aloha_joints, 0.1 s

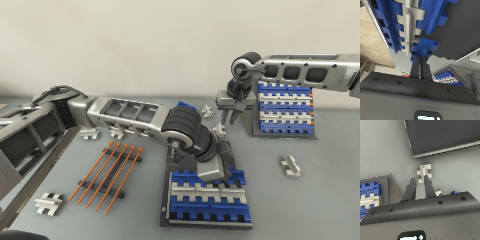R joints 97 23 -108 80 -81 77 46, 506 -100 85, -1 0 -100, -16 99 0, 21. L joints 72 24 -87 125 -117 62 20, 303 -80 95, 8 -57 -82, 99 13 0, 5. Torso joints 436. Base. Head 10 45. Camera 120 14 451, 70 12 -71, 17 -99 0
[1.251, 0.418, -1.518, 2.178, -2.048, 1.088, 0.341, 0.04, 1.691, 0.394, -1.877, 1.391, -1.407, 1.343, 0.799, 0.19, 0.436, 0.000, 0.000, 0.000, 0.171, 0.784]

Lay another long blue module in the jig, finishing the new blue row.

[1.251, 0.418, -1.518, 2.178, -2.048, 1.088, 0.340, 0.00, 1.644, 0.335, -1.888, 1.312, -1.427, 1.306, 0.864, 0.19, 0.436, 0.000, 0.000, 0.000, 0.171, 0.784]
